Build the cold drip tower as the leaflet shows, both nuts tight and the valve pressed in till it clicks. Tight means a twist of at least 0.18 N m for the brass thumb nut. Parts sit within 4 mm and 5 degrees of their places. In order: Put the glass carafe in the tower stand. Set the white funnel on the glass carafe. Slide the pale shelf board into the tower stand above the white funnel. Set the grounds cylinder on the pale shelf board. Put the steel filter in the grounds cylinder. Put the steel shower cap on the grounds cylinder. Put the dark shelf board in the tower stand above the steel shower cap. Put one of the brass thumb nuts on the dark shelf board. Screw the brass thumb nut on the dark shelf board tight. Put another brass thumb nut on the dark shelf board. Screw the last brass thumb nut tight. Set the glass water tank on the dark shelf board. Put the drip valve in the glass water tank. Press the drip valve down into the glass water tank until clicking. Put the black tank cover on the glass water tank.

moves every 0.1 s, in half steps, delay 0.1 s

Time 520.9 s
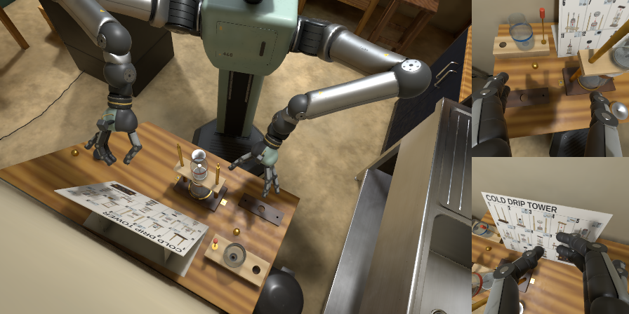C564 R435681331491574434401499514020t500480644i523518646m500518646r477602629e393621433 L533719334461577449421500561126t500576645i523426647m500426647r477397629e628627369

R502458501e501458496 L501458503e500460500
R501460503e501460496 L501460503e500464500
R501460503e501462496 L501460503e500464500
R501462503e501462496 L501462503e501464498
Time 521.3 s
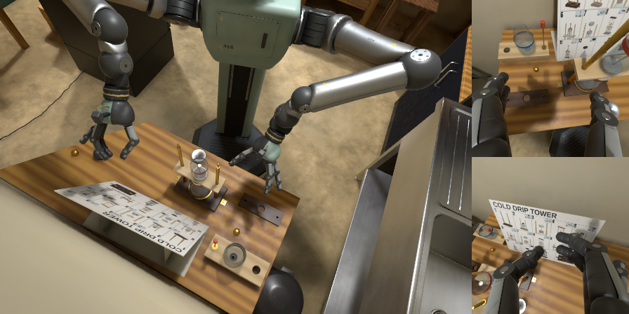C564 R435673331491574434401499514020t500480644i523518646m500518646r477602629e393612433 L533711334461577449421500561126t500576645i523426647m500426647r477397629e628619369

R501460503e501460496 L499460502e500462500
R501460503e501462496 L500460500e500462500
R501460503e501462496 L502462501e500464500
R501460503e501462496 L501462503e502464501
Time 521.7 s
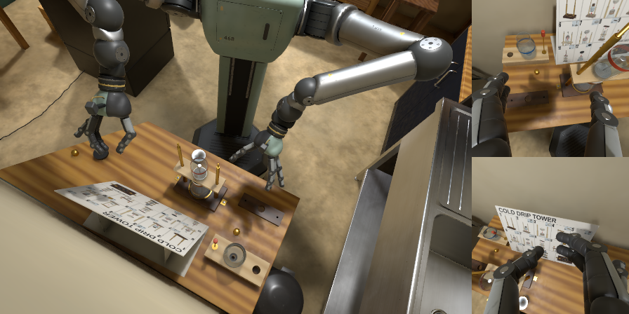C564 R435665331491574434401499514020t500480644i523518646m500518646r477602629e393604433 L533702333461577449421500561126t500576645i523426647m500426647r477397629e628610369

R504462501e501464496 L501464503e501466498
R504466501e499464496 L501466503e501466498
R501472503e499466496 L501472503e499470496
R501482503e499476496 L501482503e499482496
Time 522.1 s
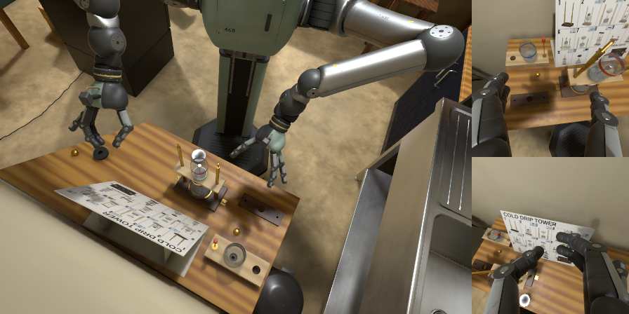C564 R435657331491574434401500513020t500480644i523518646m500518646r477602629e393596433 L533694334461577449421500561126t500576645i523426647m500426647r477397629e628602369

Le501494498
R501498503
hold
hold
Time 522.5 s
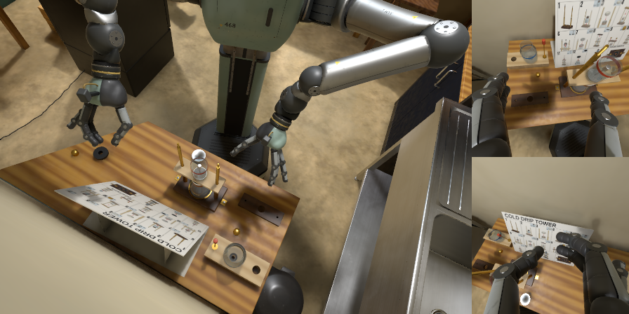C564 R435655331491574434401499514020t500480644i523518646m500518646r477602629e393593433 L533693334461577449421500561126t500576645i523426647m500426647r477397629e628600369

hold
L497504508t500497500i500503500m500503500
L491512514t500493500i500506500m500507500
L482524521499500502500t500491500i500509500m500509500
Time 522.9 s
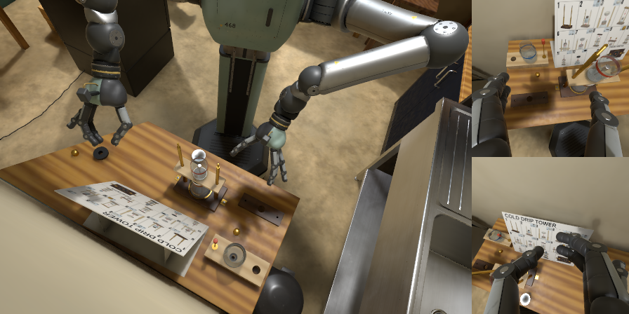C564 R435655331491574434401499514020t500480644i523518646m500518646r477602629e393593433 L532693334461577449421500561126t500574645i523428647m500428647r477397629e627600368

L475532529t500489500i500510500m500510500
L465544541497500501500t500490500i500511500m500510500
L458552547496500501500t500492499i500511499m500510499
L454562554496498501500t500494499i500511499m500510499e407540457
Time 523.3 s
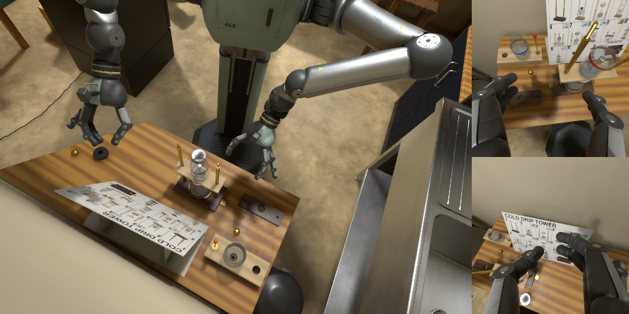C564 R435655331490574434401499514020t500480644i523518646m500518646r477602629e393593433 L526702341460576448421500561104t500562646i523441647m500440647r477397629e619604363

L451566557t500494500i500511500m500510500e395550460
L450566559497498503500t500494500i500505500m500505500e393558467
L450566559495498502500t500492500i500506500m500505500e391570479
L452566560t500491500m500505500e393578486
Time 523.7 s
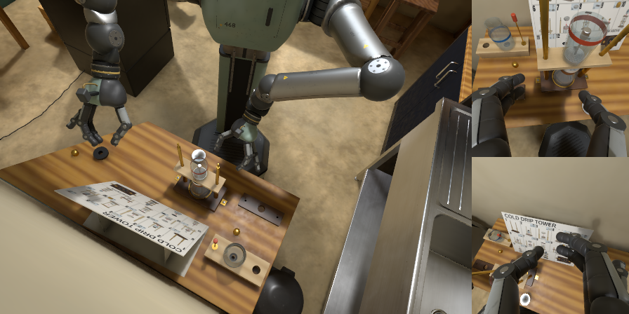C564 R435655331491574434401499514020t500480644i523518646m500518646r477602629e393593433 L515716353461574445420501559088t500556645i523451646m500450647r477397629e597615355

L449566561497498501500t500501500i500502500m500502500r500501501
L450564559495498502500t500496500i500507500m500507500r500504503
L450564559t500500499i500501500m500501500r500500501
L453564558496498501500t500496499
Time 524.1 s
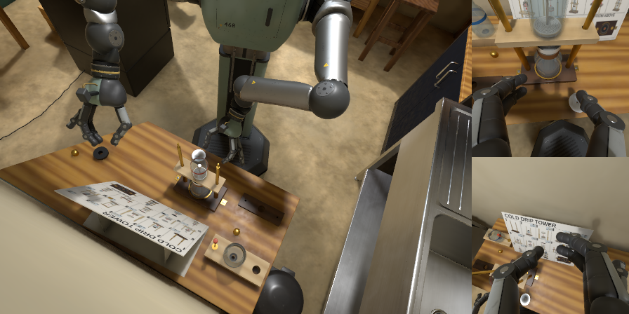C564 R435655331491574434401499514020t500480644i523518646m500518646r477602629e393593433 L503731366460572443419502559079t500552645i523456646m500455647r477399630e574634354

L456562555t500496500i500500501m500502500
L462554548497500501500i500498500m500499500
L469544540497500501500
L476534532497498501500e483552526
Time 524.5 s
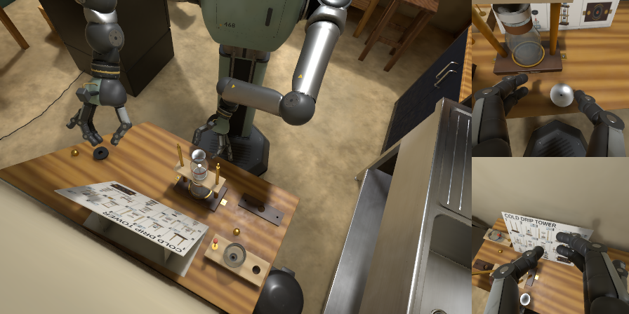C564 R435655331491574434401500514020t500480644i523518646m500518646r477602629e393593433 L494744376460570441419503558075t500548645i523456647m500456647r477398629e560654362

L483526526e497546520
L490518518e495524513
L494508513e492506506
hold
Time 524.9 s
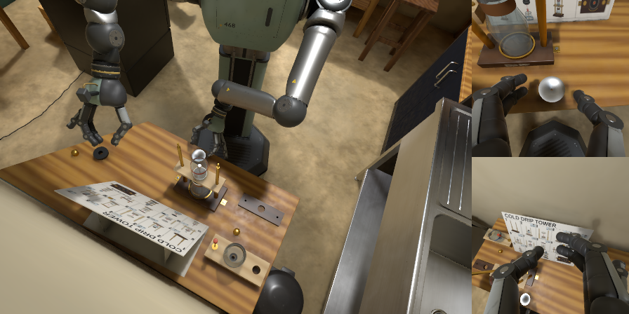C564 R435655331491574434401499514020t500480644i523518646m500518646r477602629e393593432 L490750381461570440418503557075t500548645i523454646m500455647r477398629e558664367

hold
L501498503
hold
hold
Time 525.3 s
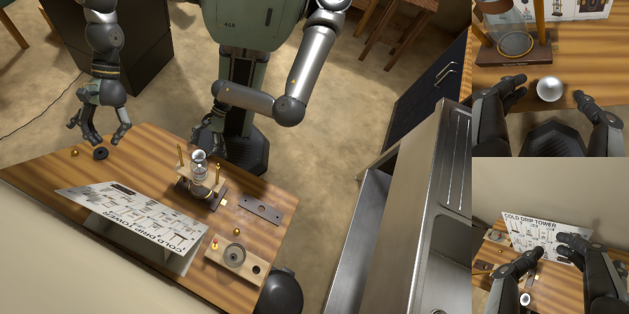C564 R435655331491574434401500514020t500480644i523518646m500518646r477602629e393593433 L489750381461570440418503557075t500548645i523454646m500455647r477398629e557665367

hold
L501506498498500499500
L498514495
L493522491e474472495
L491528489e478474497
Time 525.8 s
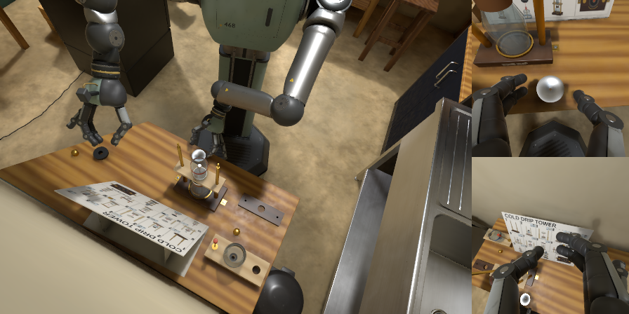C564 R435655331491574434401499514020t500480644i523518646m500518646r477602629e393593432 L489752380461570440418504557075t500548645i523454646m500455647r477398629e555663367

L494528487e484482499
L497522490e485486499
L498514493e492492499
L498508499e501498496
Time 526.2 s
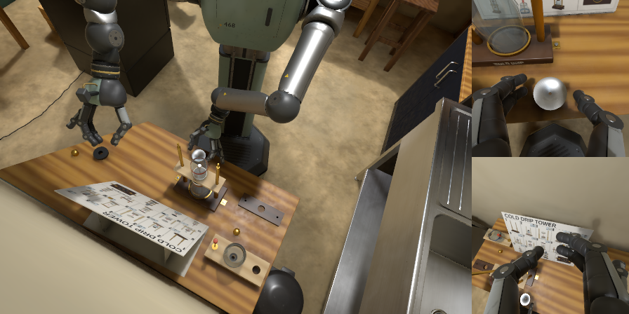C564 R435655331491574434401500514020t500480644i523518646m500518646r477602629e393593432 L487758377461569440418504557075t500548645i523454646m500455647r477398629e552660367

L500504500e505500498
Le505500498
hold
hold
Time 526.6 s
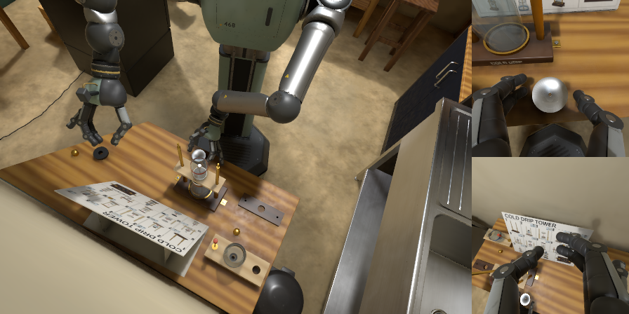C564 R435655331491574434401499514020t500480644i523518646m500518646r477602629e393592432 L486760377461570440418504557075t500548645i523454646m500455647r477398629e553660367

L501498503499500502500
hold
hold
L504498501500502500500t500499500i500502500m500502500e508502501
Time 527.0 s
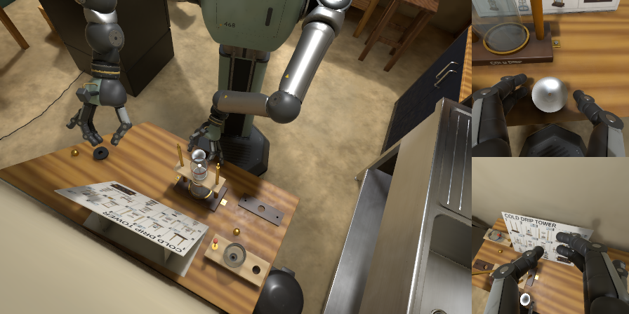C564 R435655331491574434401500514020t500480644i523518646m500518646r477602629e393593432 L486760377460569440418503557075t500548645i523454646m500455647r477398629e552660367

L504498501499502497500t500496500i500506500m500505500e510504497
Lt500492500i500509500m500509500e510506497
L501498503500500500500t500489500i500511500m500511500
Lt500489500i500506500m500510500
